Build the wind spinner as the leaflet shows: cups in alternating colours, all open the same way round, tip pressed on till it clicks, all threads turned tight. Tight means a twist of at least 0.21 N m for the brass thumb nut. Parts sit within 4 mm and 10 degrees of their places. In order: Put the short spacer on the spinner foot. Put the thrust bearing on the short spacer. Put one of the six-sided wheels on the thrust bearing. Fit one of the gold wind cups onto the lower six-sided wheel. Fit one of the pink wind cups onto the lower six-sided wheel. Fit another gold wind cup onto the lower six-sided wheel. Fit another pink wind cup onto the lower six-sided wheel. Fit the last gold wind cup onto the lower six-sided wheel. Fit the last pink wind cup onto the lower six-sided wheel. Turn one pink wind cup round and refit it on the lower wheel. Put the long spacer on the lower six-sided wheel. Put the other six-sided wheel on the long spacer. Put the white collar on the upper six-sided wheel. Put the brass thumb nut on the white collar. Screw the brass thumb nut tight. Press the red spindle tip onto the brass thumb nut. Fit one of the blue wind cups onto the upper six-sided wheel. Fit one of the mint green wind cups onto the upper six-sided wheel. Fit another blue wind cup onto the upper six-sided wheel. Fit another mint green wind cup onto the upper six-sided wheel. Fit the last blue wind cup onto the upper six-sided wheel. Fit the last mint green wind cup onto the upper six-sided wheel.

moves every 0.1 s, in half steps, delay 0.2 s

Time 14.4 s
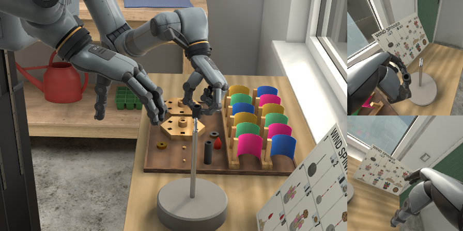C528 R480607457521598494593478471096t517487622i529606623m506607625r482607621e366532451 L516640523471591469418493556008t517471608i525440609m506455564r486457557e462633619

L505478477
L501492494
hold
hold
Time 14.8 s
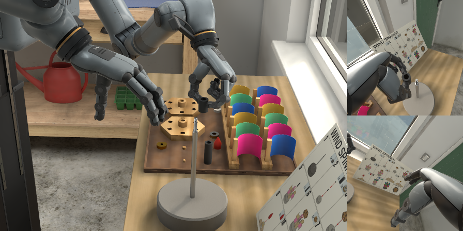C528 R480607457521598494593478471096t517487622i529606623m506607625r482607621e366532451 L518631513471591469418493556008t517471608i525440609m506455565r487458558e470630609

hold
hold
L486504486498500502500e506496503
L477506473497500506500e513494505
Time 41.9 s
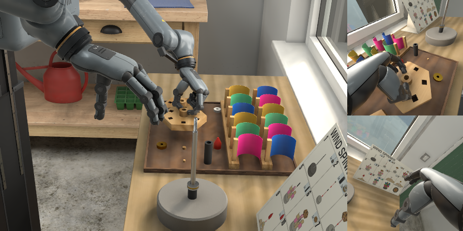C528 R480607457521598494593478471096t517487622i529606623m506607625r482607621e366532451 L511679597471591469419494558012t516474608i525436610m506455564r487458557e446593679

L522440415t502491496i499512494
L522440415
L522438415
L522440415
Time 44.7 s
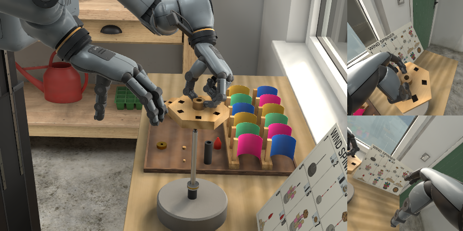C528 R480607457521598494593478471096t517487622i529606623m506607625r482607621e366532451 L515629508467589469419491558012t517474608i525437610m506455564r486458556e489615622

L500512500
L500506500
hold
hold
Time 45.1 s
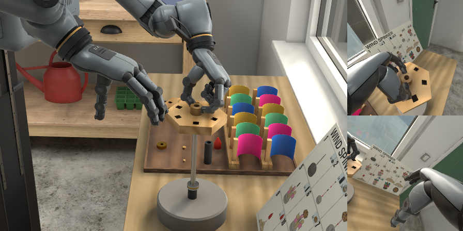C528 R480607457521598494593478471096t517487622i529606623m506607625r482607621e366532451 L514631508467589468419491558012t517474608i525437610m506455564r486458556e488616622

L500512502e501498506
L500524502
L500526502
L498522500
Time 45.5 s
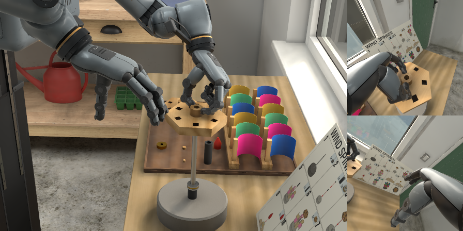C528 R480607457521598494593478471096t517487622i529606623m506607625r482607621e366532451 L514633508467589468419491558012t517474608i525437610m506455564r486458556e488616622

L500516500
L502508500
L502504502
L500504504
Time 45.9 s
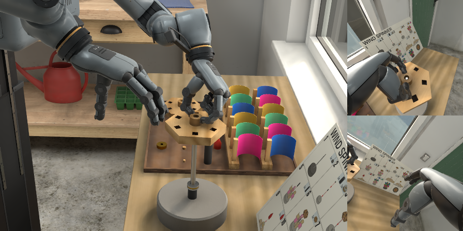C528 R480607457521598494593478471096t517487622i529606623m506607625r482607621e366532451 L514638508467589468419491558012t517474608i525437610m506455564r486458556e486617623

L498504502
L496502500
L496502500
L498504498
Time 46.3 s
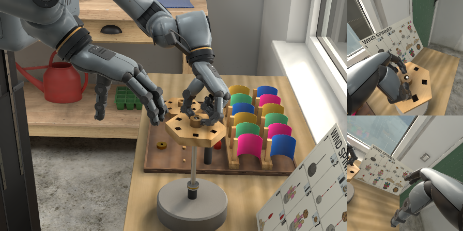C528 R480607457521598494593478471096t517487622i529606623m506607625r482607621e366532451 L514639508467589468419491558012t517474608i525437610m506455564r486458556e486617623

hold
L500502500
L500500502
hold
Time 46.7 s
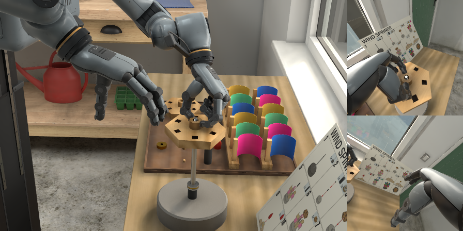C528 R480607457521598494593478471096t517487622i529606623m506607625r482607621e366532451 L514640508467589468419491558012t517474608i525437610m506455564r486458556e486618623

hold
L500532500
L500566500
L500582500
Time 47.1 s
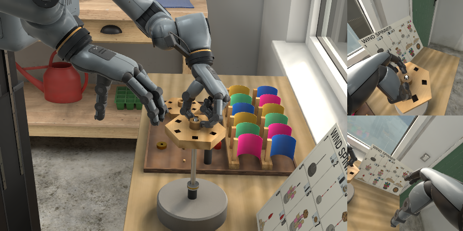C528 R480607457521598494593478471096t517487622i529606623m506607625r482607621e366532451 L514640508467589468419491558012t517474608i525437610m506455564r486458556e486618623

L500586502
L500590502
L500584500
L498564500
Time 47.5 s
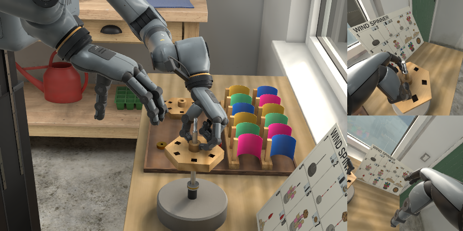C528 R480607457521598494593478471096t517487622i529606623m506607625r482607621e366532451 L514657508467589468419491559012t517474608i525437610m506455564r486458556e481622624

L498542502
L500526500
L500518500t502493497i499509496
Lt501498499i500503499
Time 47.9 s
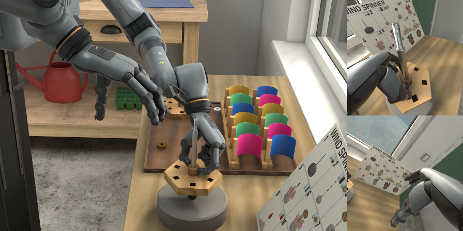C528 R480607457521598494593478471096t517487622i529606623m506607625r482607621e366532451 L514671508467589468419491559012t517474608i525437610m506455564r486458556e477625622

Lt500501500i500499500
Li500499500
Lt500503500i500498500
Lt500503500i500497500
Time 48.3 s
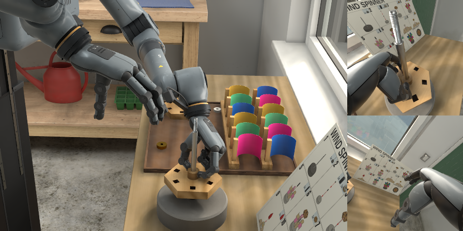C528 R480607457521598494593478471096t517487622i529606623m506607625r482607621e366532451 L514674508467589468419491559012t517474608i525436610m506455564r486458556e476625622

Lt500506501i501493500m500500502r500501502
Lt500507500i501491500m500501505r500501505
Lt500504499m500502507r500501505
L500500500i500497499m500501507r500501506
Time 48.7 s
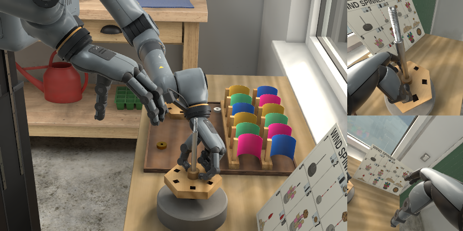C528 R480607457521598494593478471096t517487622i529606623m506607625r482607621e366532451 L514674508467589468419491558018t517478608i526432610m506455564r487458557e476625622

Lm500500505r500501505
Lm500499504r500501504
hold
Lm500500501r500500501
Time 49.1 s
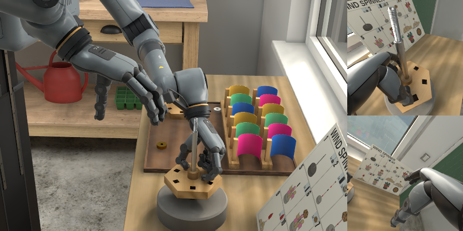C528 R480607457521598494593478471096t517487622i529606623m506607625r482607621e366532451 L514674508467589468419491558025t517482608i526426609m506457572r487459563e476626622

hold
Lt500501500i500498500
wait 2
L500492502e508494503
L500480502
L500470500
L500468498
